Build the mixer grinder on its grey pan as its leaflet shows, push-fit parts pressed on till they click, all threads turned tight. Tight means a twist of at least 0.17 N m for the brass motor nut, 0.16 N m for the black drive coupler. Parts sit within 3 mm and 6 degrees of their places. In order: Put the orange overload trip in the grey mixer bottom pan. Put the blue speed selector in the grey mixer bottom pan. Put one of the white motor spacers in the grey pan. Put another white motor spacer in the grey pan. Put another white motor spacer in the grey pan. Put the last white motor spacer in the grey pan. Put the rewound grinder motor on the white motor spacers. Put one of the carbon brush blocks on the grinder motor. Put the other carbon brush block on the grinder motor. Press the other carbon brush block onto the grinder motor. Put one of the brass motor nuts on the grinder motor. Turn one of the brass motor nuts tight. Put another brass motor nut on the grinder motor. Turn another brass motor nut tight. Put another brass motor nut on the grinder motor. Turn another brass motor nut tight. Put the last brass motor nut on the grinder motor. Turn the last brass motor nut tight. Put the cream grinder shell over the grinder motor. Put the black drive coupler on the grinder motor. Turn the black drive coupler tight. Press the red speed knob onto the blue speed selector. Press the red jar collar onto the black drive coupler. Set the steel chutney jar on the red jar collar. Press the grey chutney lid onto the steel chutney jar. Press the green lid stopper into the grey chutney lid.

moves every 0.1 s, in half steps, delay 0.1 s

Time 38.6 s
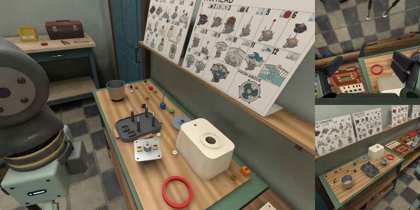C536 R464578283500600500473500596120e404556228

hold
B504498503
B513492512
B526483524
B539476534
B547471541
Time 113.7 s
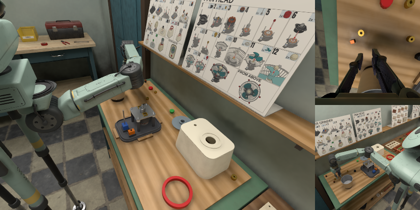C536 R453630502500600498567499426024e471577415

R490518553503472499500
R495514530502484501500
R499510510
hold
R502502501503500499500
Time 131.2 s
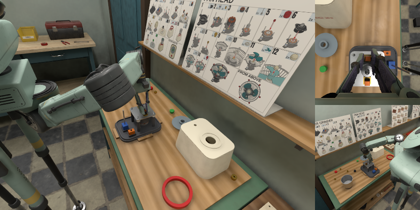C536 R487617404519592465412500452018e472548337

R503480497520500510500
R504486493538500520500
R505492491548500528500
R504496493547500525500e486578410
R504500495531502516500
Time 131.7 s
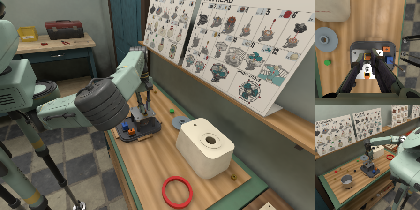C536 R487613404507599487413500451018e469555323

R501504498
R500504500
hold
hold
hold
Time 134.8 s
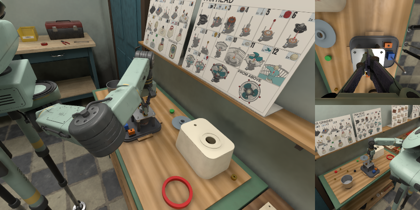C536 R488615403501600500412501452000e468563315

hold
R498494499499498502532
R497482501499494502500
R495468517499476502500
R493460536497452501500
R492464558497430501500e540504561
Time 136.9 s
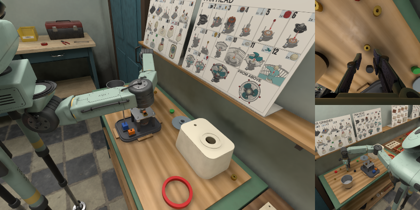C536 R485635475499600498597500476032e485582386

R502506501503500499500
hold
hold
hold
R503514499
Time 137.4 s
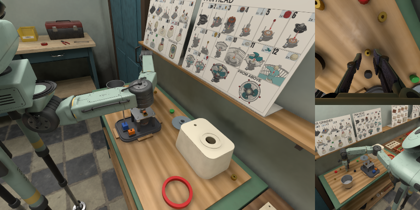C536 R485637477500600500598500481032e485583387

R504530499
R503538499
R500532500
R500518500
hold
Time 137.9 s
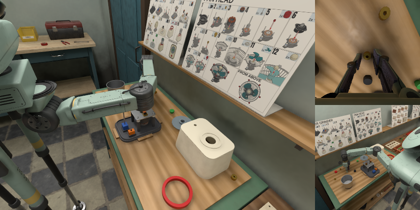C536 R485644477500600500598500481032e486587387

hold
R500500500502500501479
hold
hold
hold
hold
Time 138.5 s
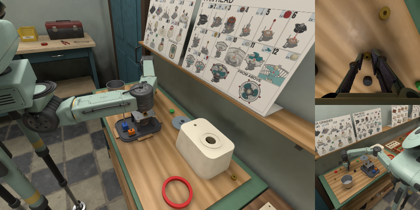C536 R485644477500600501598500481020e486587386

hold
R500498500
R500486500
R499470496498496499500
R501454469498472499500
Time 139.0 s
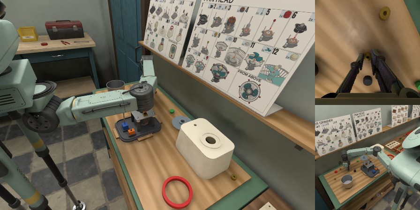C536 R485642477500600500598500481019e486585386

R501444437500444500500
R503440411499422502500
R503436396499408502500
R503436390497402501500e501472398
R502438385498402499500e492462393
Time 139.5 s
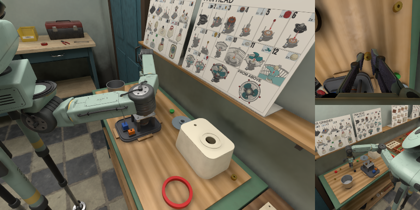C536 R486629460500600501595499533019e488580370

R502440385498400499500e480446389
R502446392497404501500e476460396
R503454403497414501500e473468412
R502466419497428501500e473474425
R500484452497456501500e482484457
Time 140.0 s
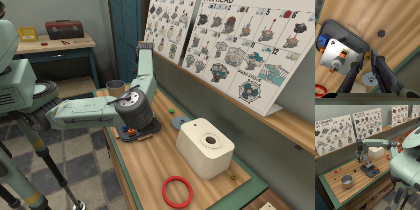C536 R487614432501600501537499593019e483571343

R499502483
R501508498
hold
R500502500
hold
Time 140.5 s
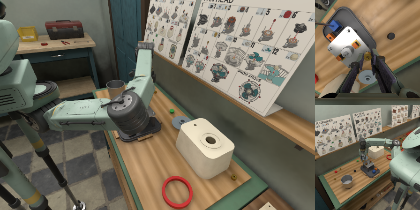C536 R487613426500600500519500598019e481569337

hold
hold
R518508522500510500500
R536520547500520500500
R542544559500528500500
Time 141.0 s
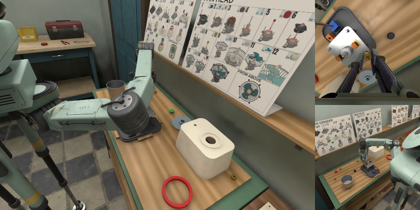C536 R488614427500600500521500598019e482569339

R541564557501532498500
R540580552501534498500
R537588549503536499500
R531584541503532499500
R526574531501526498500
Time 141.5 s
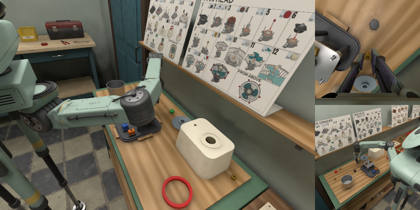C536 R499631442499600499548501588019e486575353

R516550517501514498500
R506526508
R500510500
R498506499
R500504500
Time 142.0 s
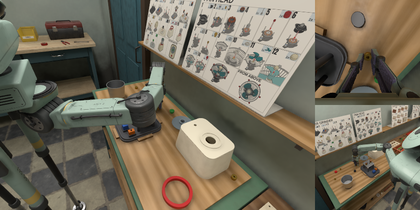C536 R502642446500600500558500582019e488581357

R500502500500502500500
R500506500
R500510500
hold
hold
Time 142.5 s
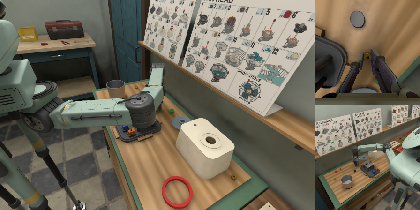C536 R502644446500600500559500581019e488581357

hold
R500502500500500500510
R500502500500500500508
hold
hold
R500492500
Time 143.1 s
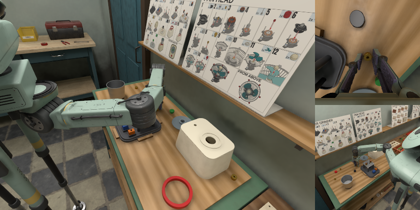C536 R502644446500600500559500581027e488582357

R500480500
R502460488500504500500
R502438467500510500500
R500422446500518500500
R497410428500524500500
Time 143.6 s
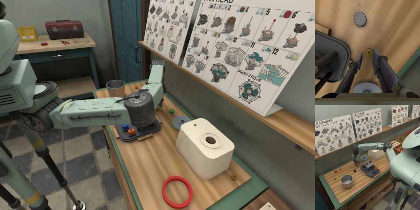C536 R502637443500600500561500579027e487578354

R489410415500526500500
R477416405499528502500
R464432401499528502500
R454446398499528502500
R449462407497526501500
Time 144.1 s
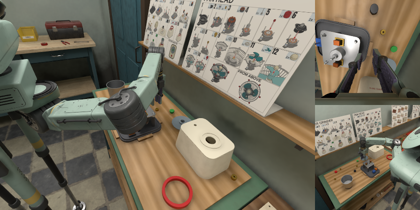C536 R498615421501600501578499563027e479566333

R447472414497524501500
R458488441499516504500
R478500470499508504500
R496506492
hold
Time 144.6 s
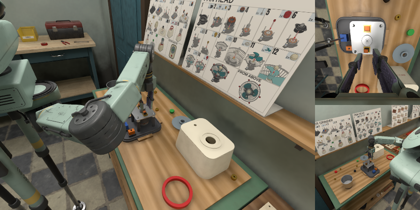C536 R488609403500600500587500549027e468563316

hold
hold
R498514499500502500500
R498528499
R498532499
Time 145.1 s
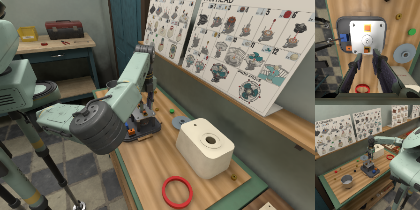C536 R488611403500600500588500548027e469563316

R500528500
R500524500
R500520500
R500512500
hold
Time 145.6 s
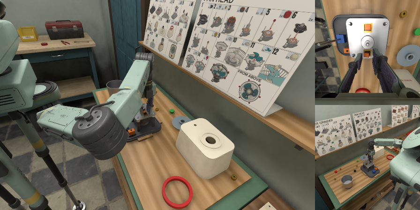C536 R488618403500600500588500548027e469566315

hold
hold
R500500500500500500480
hold
hold
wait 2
